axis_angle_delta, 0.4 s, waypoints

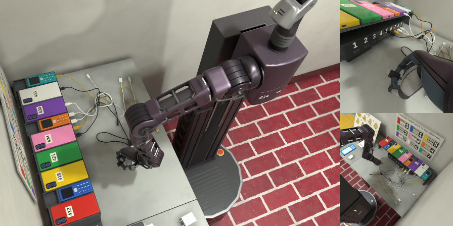R 5 -503 42, 6 -42 -90, -99 -12 -1, 5, tips 15 27 90, 15 51 92, 6 38 53, -9 35 47, -18 35 43. Base. Camera 575 -745 1450, -43 32 -84, 43 90 12

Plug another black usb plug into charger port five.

position: -0.9 -0.3 0.0; rotation: 0.05 0.00 -1.00 1.9; gripper: 0.1; thumb: 0.0 0.6 -0.2; index: 0.1 -0.6 -0.3; middle: 0.0 0.0 0.0; ring: 0.0 0.0 0.0; little: 0.0 0.0 0.0
base: 0.0 0.0 0.0
